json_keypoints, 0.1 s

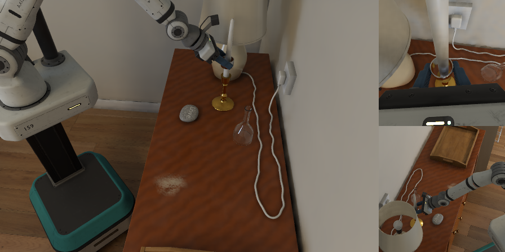R 416 599 198, 40 65 -65, 86 -51 1, 44. Camera 990 -33 775, -53 43 -73, 63 78 0
{"arm": {"points": [368.1, 521.2, 276.3, 388.3, 615.5, 198.1, 443.1, 582.9, 198.9]}}

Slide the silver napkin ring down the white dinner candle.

{"arm": {"points": [366.9, 521.1, 248.5, 391.3, 613.0, 170.5, 437.5, 585.5, 171.1]}}
